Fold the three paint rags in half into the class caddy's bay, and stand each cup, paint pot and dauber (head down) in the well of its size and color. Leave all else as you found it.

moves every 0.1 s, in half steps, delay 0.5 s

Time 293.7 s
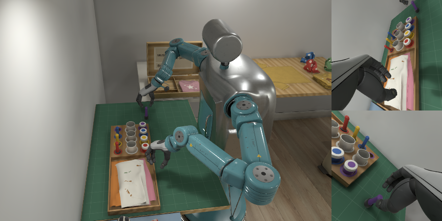C536 R479708551500600500401500485033t516523624i522571625m504571625e524648625 L499692426490598486581500441030t515476624i521431625m504431625e572642365

hold
hold
hold
Rt499506500i500495500m500495500
hold
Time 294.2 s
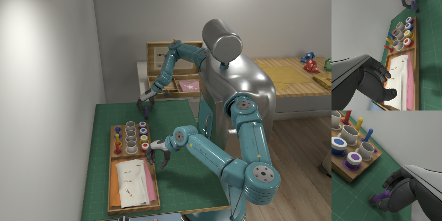C536 R479716551501600500401501485033t516523624i522571625m504571625e523651624 L499692426490598486581500441030t515476624i521431625m504431625e572642365

Ri500495500m500495500
Rt500505500i500494500m500495500
Rt500504500i500495500m500495500
Rt500504500i500494500m500495500
Rt500505500i500494500m500495500
Rt500505500i500494500m500495500
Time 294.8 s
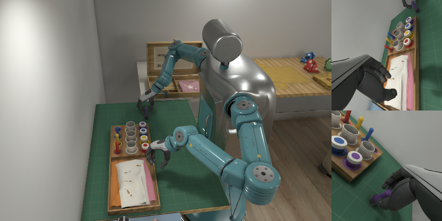C536 R479717551500600500401501485024t515528624i522567626m504566625e523651624 L499692426490598486581500441030t515476624i521431625m504431625e572642365

Rt500505500i500494500m500495500
Rt500500499i500494500m500500499
R500500500t500503499i499498499m500498499
Rt500507498i499497499m500497499
Rt501510498i499497498m500496499
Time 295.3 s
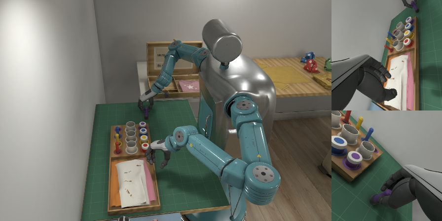C536 R479717551500600500401501485011t515533625i522559626m504560626e523651624 L499692426490598486581500441030t515476624i521431625m504431625e572642365

Rt501508498i500497499m500497499
hold
Rt500506498
hold
hold
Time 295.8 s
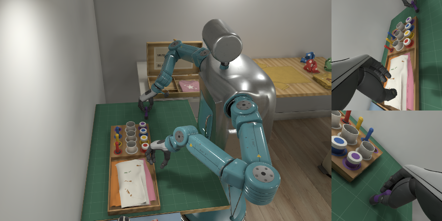C536 R479717551500600500401501485008t515535625i521555626m504558626e523651624 L499692426490598486581500441030t515476624i521431625m504431625e572642365

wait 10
R497490499
R497478499
R492464497
R487456495
R470452483500496500500e478482490
